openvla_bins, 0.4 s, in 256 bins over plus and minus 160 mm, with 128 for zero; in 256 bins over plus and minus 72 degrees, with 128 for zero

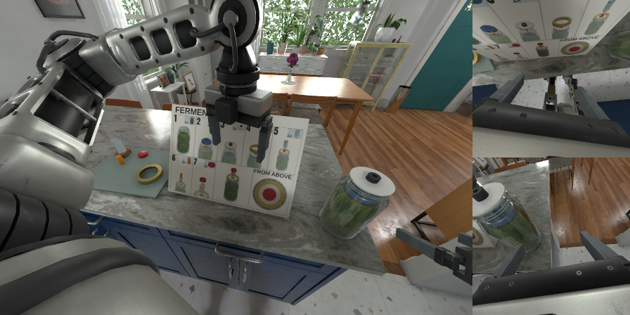R 401 162 317, 6 -3 100, 100 5 -6, 110. L 2 -23 343, 0 76 65, 85 34 -40, 102. Base. Head 31 40. Camera 461, 0 -76 -64

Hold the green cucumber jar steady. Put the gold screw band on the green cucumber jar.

87 128 148 151 109 113 255 58 132 145 128 110 112 251 128 128 128 128 128
